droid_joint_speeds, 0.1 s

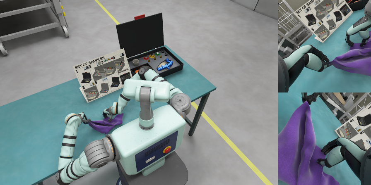R joints 98 19 -115 100 52 -59 133, 430 64 14, -3 7 -100, 95 33 -1, 24, tips 13 21 104, 18 57 105, 4 57 105. L joints 16 40 -11 125 72 -95 56, 429 212 88, -5 -21 -98, -97 24 0, 0, tips 13 -35 103, 17 -47 105, 3 -44 103. Torso joints 286. Base. Camera -364 270 1180, 57 -34 -75, -51 -86 0

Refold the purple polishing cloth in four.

[-0.02, -0.03, 0.00, -0.04, -0.01, 0.00, 0.00, 0.70, 0.000, 0.000, 0.000, 0.000, 0.000, 0.000, 0.000, 0.000, 0.000, 0.00, 0.00, 0.00, 0.00, 0.00, 0.00, 0.00, 1.00, 0.000, 0.000, 0.000, 0.000, 0.000, 0.000, 0.000, 0.000, 0.000, 0.000, 0.000, 0.000, 0.00]
